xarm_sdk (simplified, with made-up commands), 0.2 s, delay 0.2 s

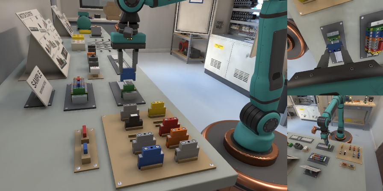R 716 -137 103, 0 0 -100, 99 -16 0, 37. Camera 973 490 312, -42 -80 -42, -90 44 5
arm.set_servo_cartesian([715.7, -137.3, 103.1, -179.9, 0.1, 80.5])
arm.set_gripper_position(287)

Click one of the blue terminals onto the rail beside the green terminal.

arm.set_servo_cartesian([715.9, -135.8, 82.3, -179.9, 0.1, 80.5])
arm.set_gripper_position(210)
